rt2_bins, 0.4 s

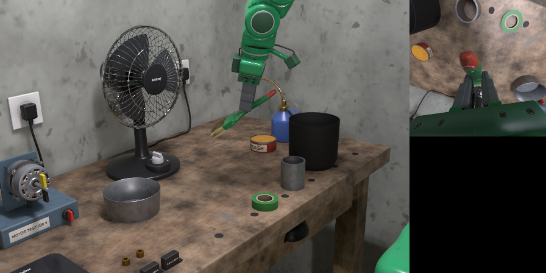R 531 100 220, 25 -7 -96, -47 87 -19, 18. Camera -173 984 523, 65 -68 -32, -73 -68 -4

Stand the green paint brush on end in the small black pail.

0 118 71 158 106 171 154 252
